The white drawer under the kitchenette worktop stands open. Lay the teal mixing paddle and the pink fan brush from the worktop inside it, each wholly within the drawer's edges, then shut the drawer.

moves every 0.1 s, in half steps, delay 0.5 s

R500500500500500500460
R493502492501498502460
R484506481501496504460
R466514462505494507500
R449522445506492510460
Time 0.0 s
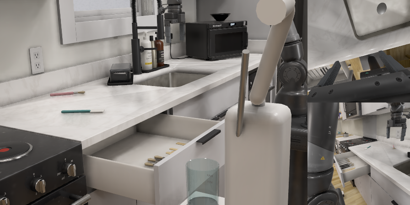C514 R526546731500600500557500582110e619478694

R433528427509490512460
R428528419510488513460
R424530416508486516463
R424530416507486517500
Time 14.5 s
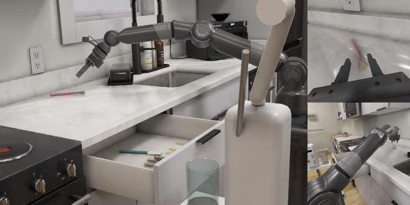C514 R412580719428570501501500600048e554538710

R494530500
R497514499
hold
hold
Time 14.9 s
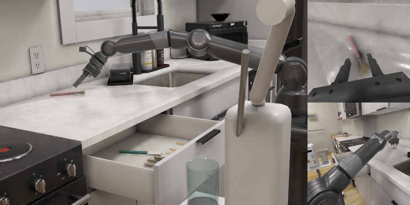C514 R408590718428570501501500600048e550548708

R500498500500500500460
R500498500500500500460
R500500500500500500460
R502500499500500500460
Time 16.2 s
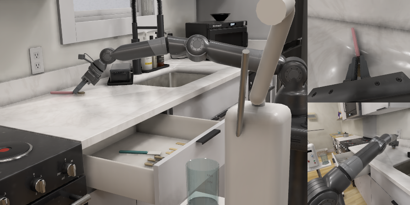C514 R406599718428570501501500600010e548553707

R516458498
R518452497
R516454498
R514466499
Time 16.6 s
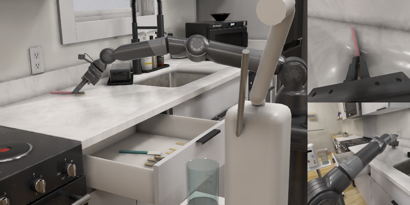C514 R406599718428570501501500600009e548553707

R508482499
hold
hold
hold
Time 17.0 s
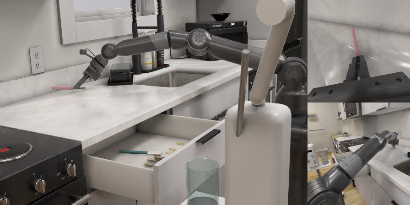C514 R408593717428570501501500600009e551545709

R515498488e514476509
R532494477
R557488459499500498500
R578488446500502496500
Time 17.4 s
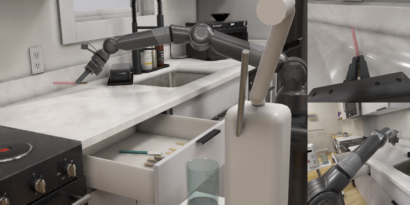C514 R411587717428570501501500600009e553541709

R592486434500502496500
R600488431500502494500
R600490431500502494500
R601488429500502494500
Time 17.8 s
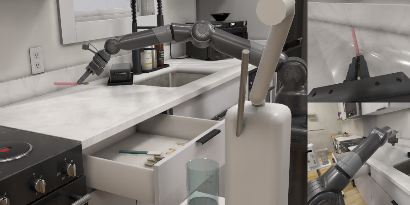C514 R413587715428569501501500600009e555536710

R598488428500502494500
R599490429500504494500
R599492429500504494500
R601490429500502494500
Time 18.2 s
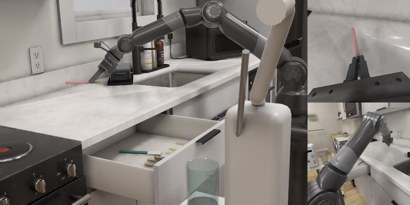C514 R430585703430571502502500600009e568514706

R599490429500502494500
R599492429500504494500
R598492428500504494500
R599494429500504494500
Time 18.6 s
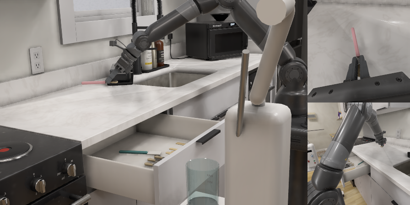C514 R450582689432573503504500600009e581498694

R599496429500504494500
R599496429500504494500
R599498429500504494500
R599502429500506494500
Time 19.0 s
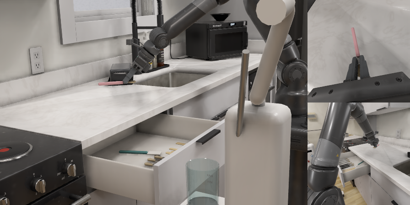C514 R470581675435576504507500600009e596487683

R599506429501506491500
R598510428501508491500
R597518430498508490500
R595526431498510490500
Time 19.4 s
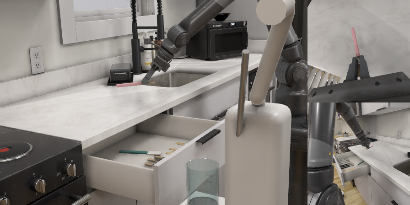C514 R490580661438578506509500600009e610481675

R587536436498512490500
R576548443498516490500
R556560457498518490500
R536568471499518492500
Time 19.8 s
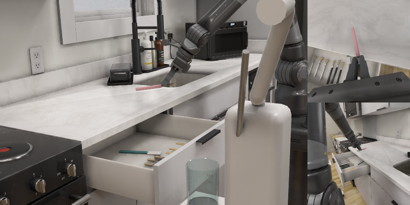C514 R510580646442581508514500599009e622477672

R510572487498518494500
R492572501497518497500e442522467
R466570517497518499500
R446568532501518502500
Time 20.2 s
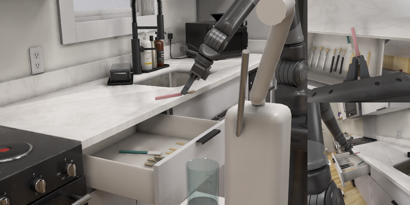C514 R527587633448585512522500597009e626477669

R427566543505518507500
R417566551508518514500
R416570554509516518500
R421576550510514520500
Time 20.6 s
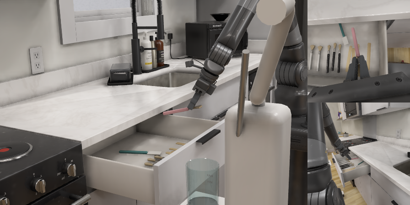C514 R532600630453587517533500594009e617480662

R427580545510510520500
R437580537512508519500
R455566528508506514500
R470548518505504509500
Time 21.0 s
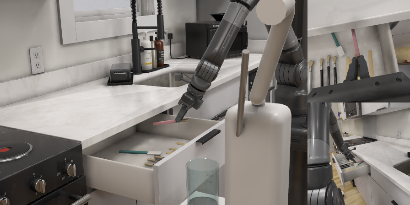C514 R518615638453584525546499589009e602488653

R481532512502502506500
R488526507501500504519
R493514503
hold
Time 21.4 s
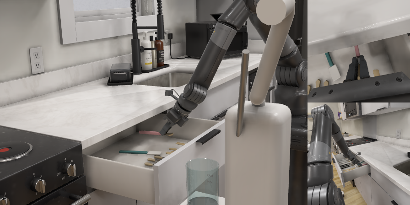C514 R503631647445576535554500584009e590502638

R500502500
hold
hold
hold
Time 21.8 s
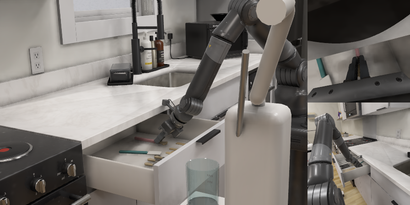C514 R498639650442572538555500583009e584511632

hold
hold
hold
R506490498
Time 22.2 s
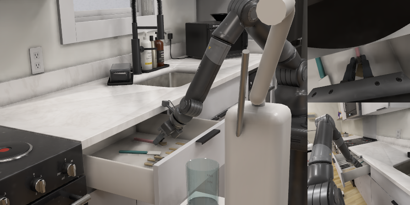C514 R498640650442572538555500584023e584511632

R514478492
R521454483
R528434478
R535412474
R542402471
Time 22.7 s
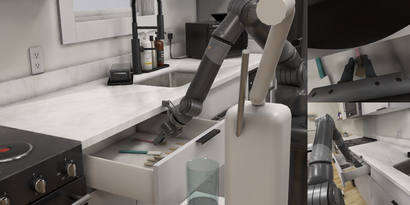C514 R498640650442572538555500584027e584511632

R550402468503500501500
R554408462503500501473
R563418456503500501500
R570426454501500502500
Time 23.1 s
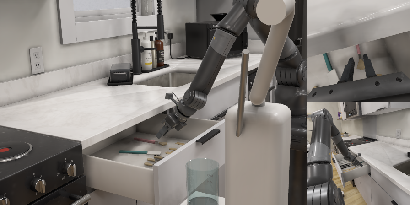C514 R503630647442572538555500584028e589505635

R580438447503500503500
R584446446504500505500
R589460442504502505500
R591470441504502505500
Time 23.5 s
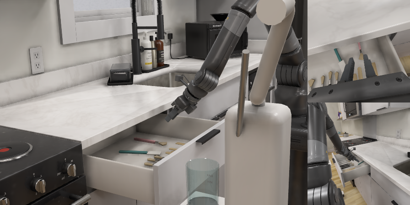C514 R513611640441571538555500584028e603492643

R594482438504500505500
R593494440504500505500
R590510439504500505500
R588526440504500505500
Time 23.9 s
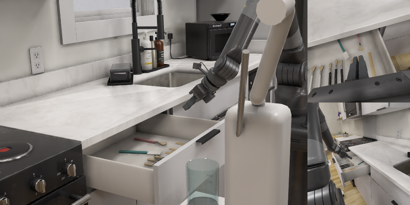C514 R529598629439569539554500584000e616484648

R580542446504500505500
R566558455504500505500e507530429
R549572466502500506500
R534580476501500504500
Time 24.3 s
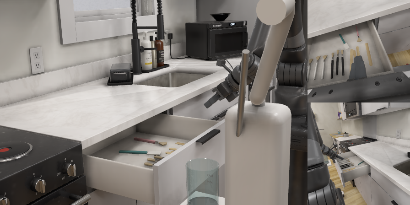C514 R548595617437566541555500584000e624482648

R516590487
R502590495
R494574502500500500500
R491550505
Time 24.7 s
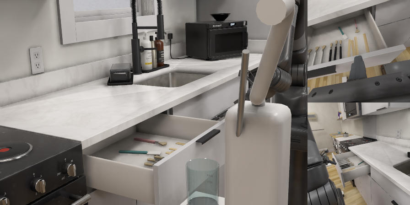C514 R563605607434562543555500584000e626486637

R495526504500500500500
hold
hold
hold
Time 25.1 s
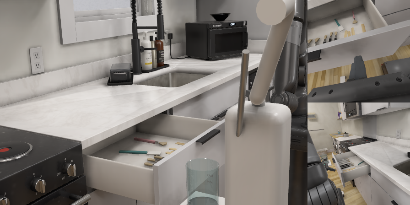C514 R566622604434561544555500584000e624496622

hold
R490500506
R479500512
R469500520
R466498522
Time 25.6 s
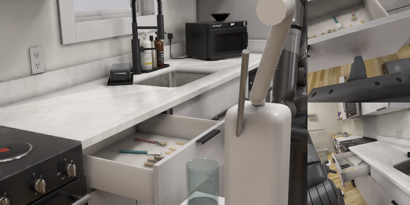C514 R565627605434561544555500584000e622500617

R454498531
R442498538
R430500546
R427500550
R423500551
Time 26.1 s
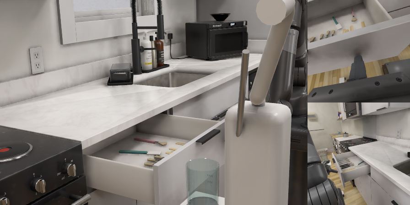C514 R561627607434561544555500584000e620500618

R423500551
R421500552
R423500551
R423498551
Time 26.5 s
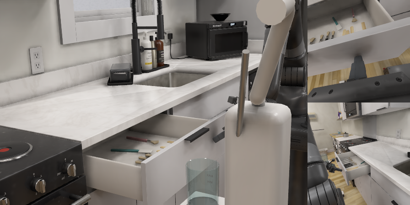C514 R552627613434561544555500584000e616500620

R423498549
R423498549e466512511
R424500549e468512510
R430500546
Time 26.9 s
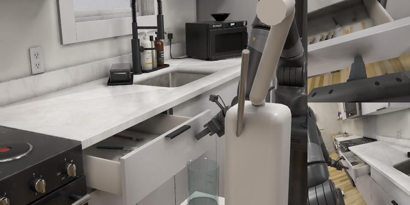C514 R537627623434561544555500584000e608500624

R435500542
R442500538
R448500533
R459498527
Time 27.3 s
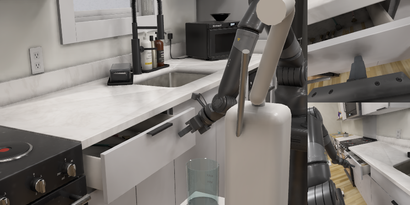C514 R521627633434561544555500584000e601502627

R466498522
R475500518
R480500514
R490500506
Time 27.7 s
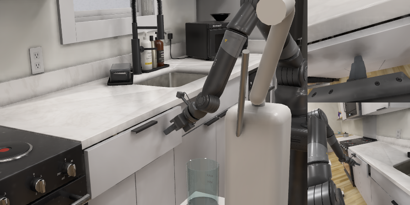C514 R508627642434561544555500584000e594504630

hold
hold
R505498496
R522496485501500502540
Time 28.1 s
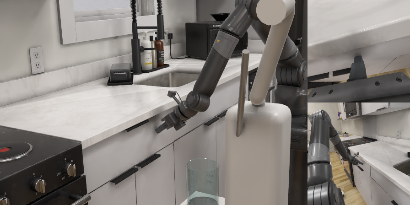C514 R499627648434561544555500584000e590506632

R544484470500500500540
R558470461500500500540
R561454459500500500540
R558450462500500500540e557460510
R547454471500500500540
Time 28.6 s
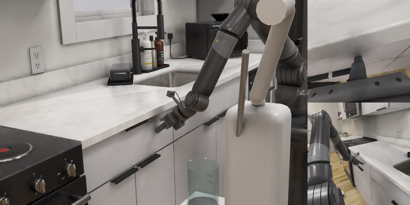C514 R499627648434561544555500584000e590506632

R534466478500500500540
R517480489500500500540
R507492495500500500540
R502500499500502500540
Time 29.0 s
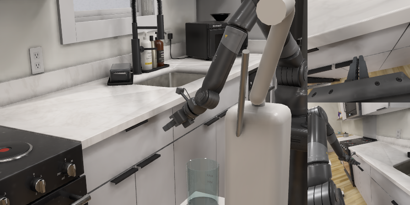C514 R509622641434561544555500584009e598500632

R500502500500500500540
R500500500500500500540
R500500500500500500538
hold
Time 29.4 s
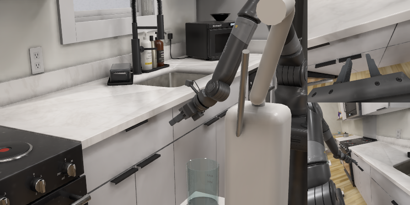C514 R516615637433561543555500584045e605495635

R500500500
hold
hold
hold
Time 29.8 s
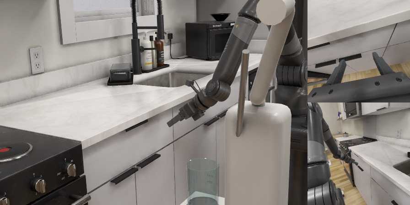C514 R516615637433561544555500584081e605495635

hold
hold
hold
hold
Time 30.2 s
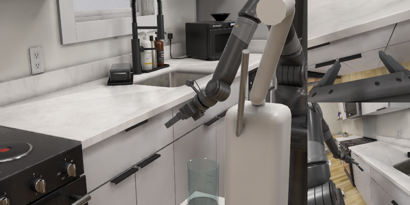C514 R516615636434561544555500584110e605495634

hold
hold
hold
hold
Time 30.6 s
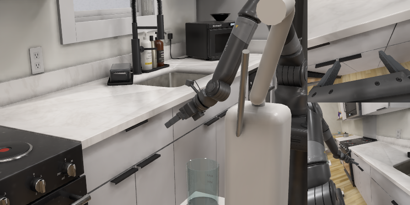C514 R516615637434561544555500584110e605495635

hold
hold
hold
hold
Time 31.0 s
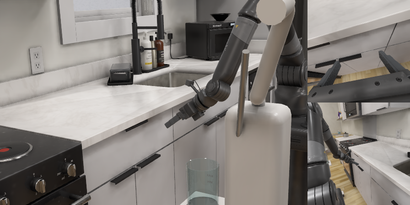C514 R516615637434561544555500584110e605495635

done
